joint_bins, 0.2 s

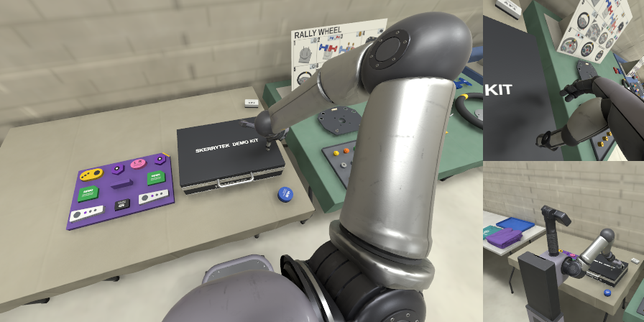R joints 136 21 12 113 79 48 -48, 498 -233 137, 0 0 -100, 60 -80 0, 65, tips 12 0 105, 19 78 106, 5 78 105, -8 34 55. Torso joints 743. Base. Head -14 57. Camera 118 -11 662, 52 -14 -84, -25 -97 0

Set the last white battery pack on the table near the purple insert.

127 127 129 127 130 129 128 206 128 128 128 128 128 128 128 128 128 128 128 128 128 133 131 128 128 128
